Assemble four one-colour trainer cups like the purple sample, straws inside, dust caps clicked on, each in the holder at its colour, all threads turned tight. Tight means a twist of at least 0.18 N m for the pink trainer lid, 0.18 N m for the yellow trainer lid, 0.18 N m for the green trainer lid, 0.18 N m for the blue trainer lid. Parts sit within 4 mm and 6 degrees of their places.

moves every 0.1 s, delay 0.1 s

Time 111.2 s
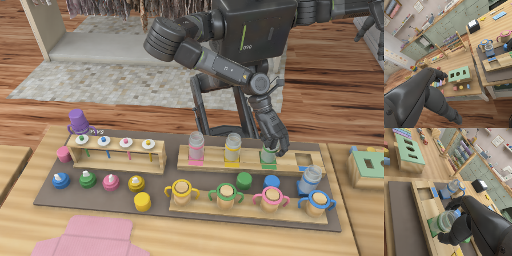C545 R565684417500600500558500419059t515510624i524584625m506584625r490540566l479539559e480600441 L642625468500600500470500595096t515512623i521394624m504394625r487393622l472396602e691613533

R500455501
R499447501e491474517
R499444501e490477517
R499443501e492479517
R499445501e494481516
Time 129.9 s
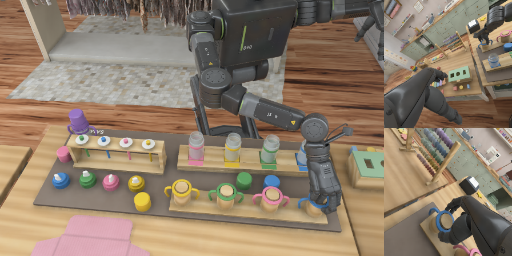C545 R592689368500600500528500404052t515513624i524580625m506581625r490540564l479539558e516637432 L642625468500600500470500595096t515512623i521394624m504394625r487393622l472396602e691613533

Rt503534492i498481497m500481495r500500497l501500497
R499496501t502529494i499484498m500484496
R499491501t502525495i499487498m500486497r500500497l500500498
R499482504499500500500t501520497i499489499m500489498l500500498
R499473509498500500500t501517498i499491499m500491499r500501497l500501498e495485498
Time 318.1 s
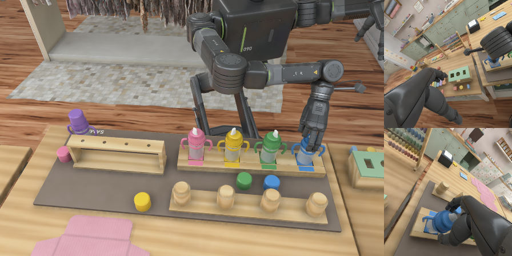C545 R596678415500600500468500405063t514508624i524586625m507586625r490540561l478540556e525625433 L642624468500600500470500595096t515512623i521394624m504394625r487393622l472396602e691614532

R492477500e495474502
R480471501500499500500r500500501e482469501
R466470502500498500500t500501500i500499500m500499500r500500501l500500502e466468500
R452476502500497500500e453466501
R444484503501497500500l501500501e444475503
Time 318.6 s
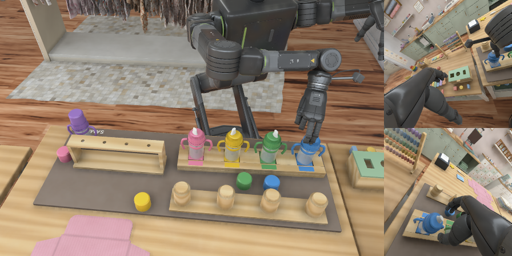C545 R587666416500600500470500405060t515509624i524584625m507584625r490540566l478540559e513609434 L643625468500600500470500595096t515512623i521394624m504394625r487393622l472396602e691614532

R441489503501498500500e443487504
R441493503500498500500e440496506
R442494502500497500500
R441495502500497501500
R441495503500497501500
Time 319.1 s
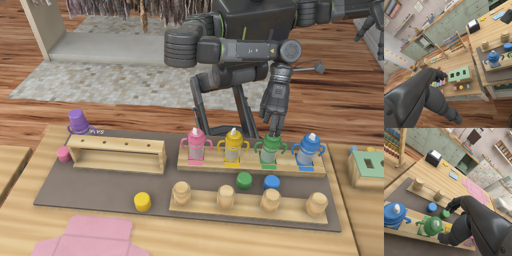C545 R558661416500600500474500403059t515509624i524584625m507584625r490540566l479540559e482606438 L642625468500600500470500595096t515512623i521394624m504394625r487393622l472396602e691614532

R440496503
R441496503501498500500l500499501e439509530
R441496503501497500500
R442496503500497500500
R441496503500498501500
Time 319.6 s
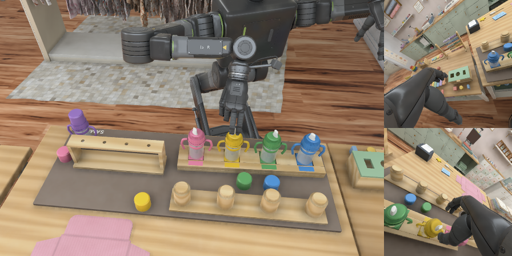C545 R531660417500600500478500402059t515509624i524584625m507584625r490540566l479539560e457611449 L642624468500600500470500595096t515512623i521394624m504394625r487393622l472396602e691614532

R441496503500498501500
R441496503500497500500
R442496503500497500500
R442496503
R442496502500498501500
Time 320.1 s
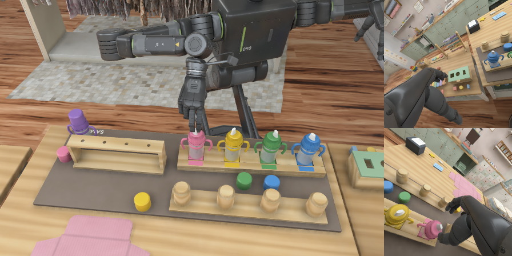C545 R498658419500600500483500401059t515509624i524584625m507584625r490540566l479539560e430627480 L642624468500600500470500595096t515512623i521394624m504394625r487393622l472396602e691614532

R442496502500497501500
R442497502500497500500
R443497502500497500500e494525539
R443497502
R443497502500497501500
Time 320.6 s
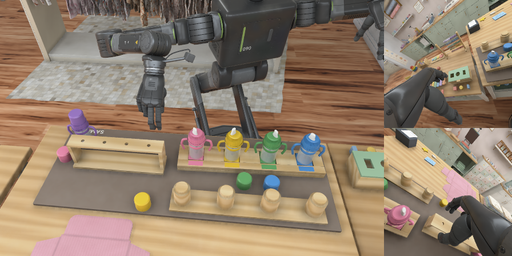C545 R468656420500600500488500401059t515509624i524584625m507584625r490540566l479539560e425640502 L642624468500600500470500595096t515512623i521394624m504394625r487393622l472396602e691614532

R442498502500497501500
R442499502500497501500e501514520
R443500502500498500500
R444501502500498500500
R443501502500497501500
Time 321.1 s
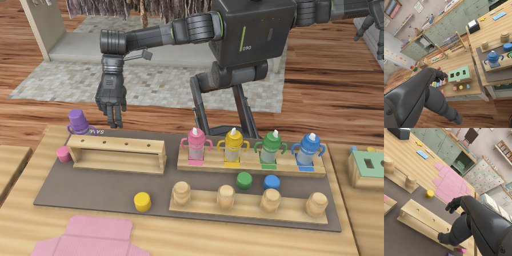C545 R441656421500600500492500400059t515509624i524584625m507584625r490540566l479539560e425645511 L642624468500600500470500595096t515512623i521394624m504394625r487393622l472396602e691614532

R442502502500497501500e501505503
R443504502500498501500
R444507502500498501500
R445509502500497501500
R445514502500497501500
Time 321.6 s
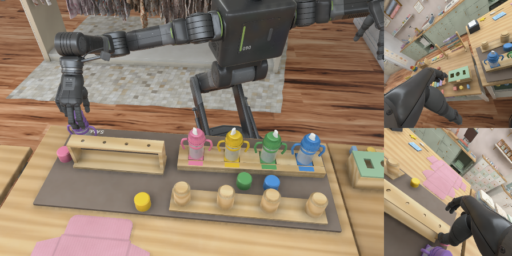C545 R408659422500600500497501400059t515509624i524584625m507584625r490540566l479539560e425645511 L642624468500600500470500595096t515512623i521394624m504394625r487393622l472396602e691614532

R448519501499497501500e499496488
R456527501e500500490
R468534501500498501500e501503493
R480543501e501505499
R492550500500499501500e502511504
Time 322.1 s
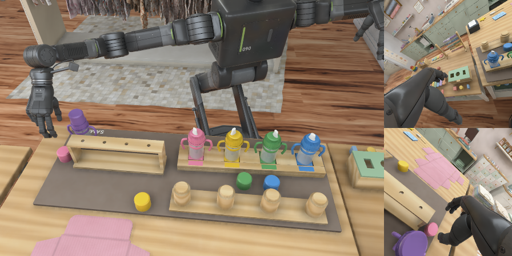C545 R387671423500600500501500400059t515509624i524584625m507584625r490540566l479539560e425645507 L642624468500600500470500595096t515512623i521394624m504394625r487393622l472396602e691614532

R499548500
R502537500
R502523500
R501512500
hold
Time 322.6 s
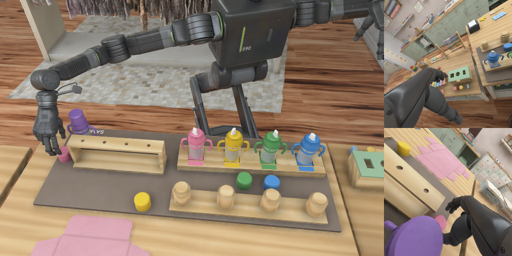C545 R384692423500600500502500400059t515509624i524584625m507584625r490540566l479539560e426649509 L642624468500600500470500595096t515512623i521394624m504394625r487393622l472396602e691614532

hold
hold
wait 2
R503499499
hold
R503499499
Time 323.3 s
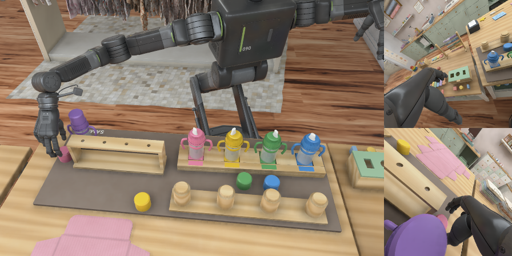C545 R384693422500600500502500400059t515509624i524584625m507584625r490540566l479539560e426650509 L642624468500600500470500595096t515512623i521394624m504394625r487393622l472396602e691614532

hold
hold
hold
R500503500
R500508499
R500514499
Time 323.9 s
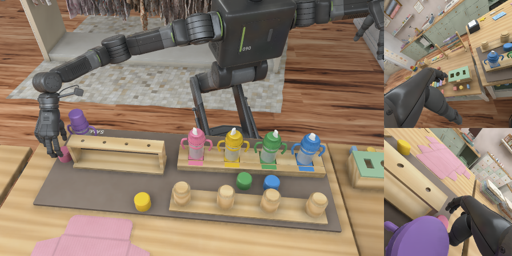C545 R385694422500600500502500400059t515509624i524584625m507584625r490540566l479539560e426650509 L642624468500600500470500595096t515512623i521394624m504394625r487393622l472396602e691614532

R500517499
R501516500
R501511500t500503500i500497500m500497500
R501505500t500509500i500491500m500492500
R501502500t500513500i500488500m500488500
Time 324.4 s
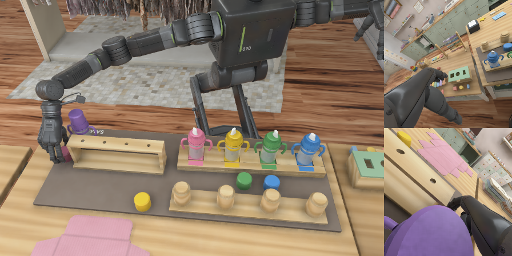C545 R384702422500600500502500400056t515511624i524582625m507582625r490540566l479539560e426651509 L642624468500600500470500595096t515512623i521394624m504394625r487393622l472396602e691614532

Rt500507500i500493500m500493500
Rt501509499m500496499r500500499l500500499
Rt502524495i499491498m499491497r500500497l501500497
Rt503537489i498484496m499484494
Ri498483496r500500497l501501497
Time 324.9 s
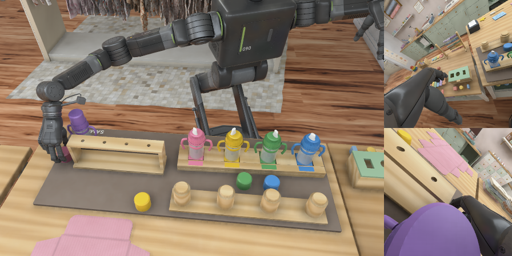C545 R384702422500600500502500400041t515519624i524575625m506575625r490540564l479539558e426651509 L642624468500600500470500595096t515512623i521394624m504394625r487393622l472396602e691614532

R501496500t504537487i498479495m500480493r500500497l501500497
R501490500r500500497l500500498
R501480500t504535488r500500497l500500498
R501468499t503533489i498481496m499482495r500500497l500500498
R502455499t503531490i498483496m499484495l500501498e498492497
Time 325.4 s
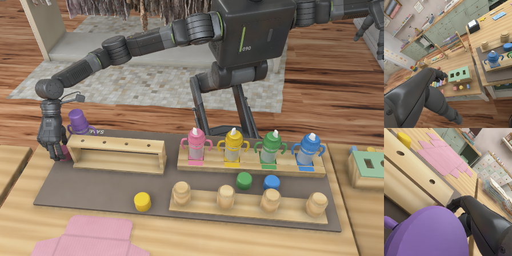C545 R384697422500600500502500400038t515521624i524573625m506574625r490540560l479539554e426649509 L642624468500600500470500595096t515512623i521394624m504394625r487393622l472396602e691614532

R502446499t503528492i498485497m500486496r500501498l500501498
R507446500500498500500t503525493i498487497m500488496
R518451499500497499500t502522494i498488497m500489496r500501499l500501499
R531459499500495500500t502521495i498489498m500489497r500501499l500501499
R544467499501494500500t502521495i499489498m500490497
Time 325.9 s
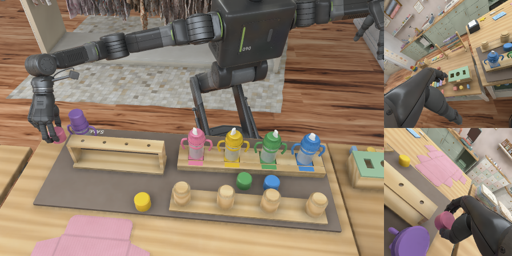C545 R387674422500600499504499400039t515520624i524574625m506574625r490541557l479541552e425646508 L642624468500600500470500595096t515512623i521394624m504394625r487393622l472396602e691614532

R552474499501494500500t502524494i499488498m500489497r499501499l500501499e501504509
R556479499500495500500t502526493i499487497m500488496r499501499e501506507
R557483499500495499500t503528493i498486497m500487496r499502499e501505506
R558486499500494499500t503528492i498485497m499486496e500501503
R559488498501494499500t503529492
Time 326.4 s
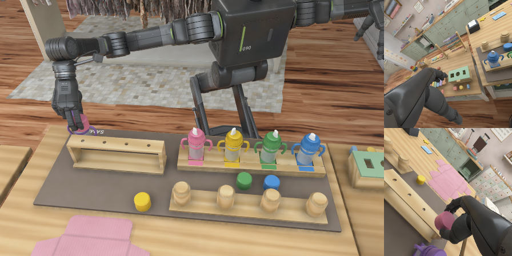C545 R415661422499600500515500401039t515520624i524574625m507574625r490543556l478542551e425647513 L642624468500600500470500595096t515512623i521394624m504394625r487393622l472396602e691614532

R560489498500494499500t503528492e500500497
R560489498500494499500e500500494
R559490499500494499500
R559491499501494500500
R559491499500494500500t503527493i498486497m500487496
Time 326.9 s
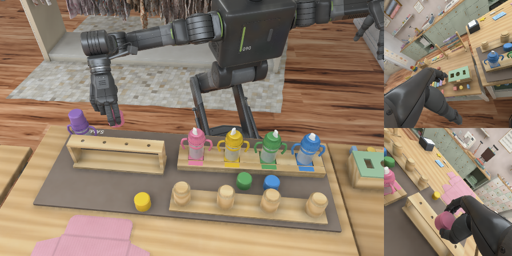C545 R445656421500600500525500403039t515520624i524574626m506574625r489543556l478542551e425645509 L642624468500600500470500595096t515512623i521394624m504394625r487393622l472396602e691614532

R558492499500494499500e500492482
R559493499500494499500
R559494498500494500500
R560496499500494500500t502526493i499487497m500488496
R559499499500494499500
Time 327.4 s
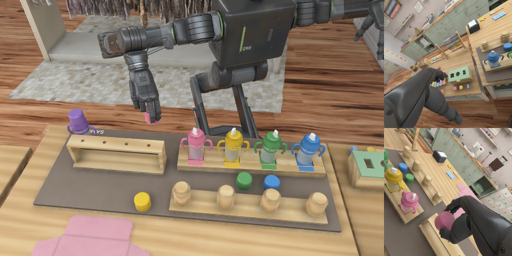C545 R472653421499600500534500406039t515520624i523574626m506574625r489543556l478542551e425640501 L642624468500600500470500595096t515512623i521394624m504394625r487393622l472396602e691614532

R559503499500494499500
R553511499500495499500
R544521500500495500500
R530527500500496500500
R514528500
